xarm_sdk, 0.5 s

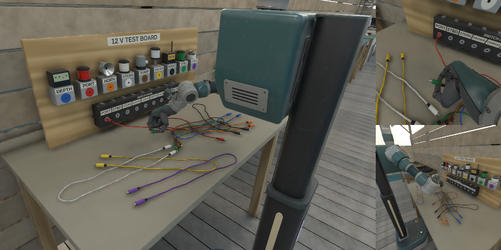R 466 -45 55, -12 45 -89, 99 5 -11, 0, tips 18 36 106, 18 56 108, 6 46 61, -10 43 55, -22 43 50. Base. Camera -170 574 557, 53 -71 -46, -78 -62 5
arm.set_servo_cartesian([466.0, -45.0, 55.3, -173.0, -26.8, 89.8])
arm.set_gripper_position(2)
arm.move_thumb(18.1, 35.6, 106.4)
arm.move_index(18.5, 56.1, 108.3)
arm.move_middle(6.4, 45.7, 61.2)
arm.move_ring(-9.8, 43.2, 54.7)
arm.move_little(-22.2, 42.8, 49.7)
base.move(0.0, 0.0, 0.0)

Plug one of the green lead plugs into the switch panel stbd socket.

arm.set_servo_cartesian([503.4, -35.8, 71.5, -164.4, -25.7, 56.0])
arm.set_gripper_position(0)
arm.move_thumb(22.9, 65.8, 81.8)
arm.move_index(26.6, 27.1, 82.3)
arm.move_middle(6.4, 45.7, 62.3)
arm.move_ring(-10.1, 43.3, 55.2)
arm.move_little(-22.2, 41.7, 50.7)
base.move(0.1, 0.1, 0.0)
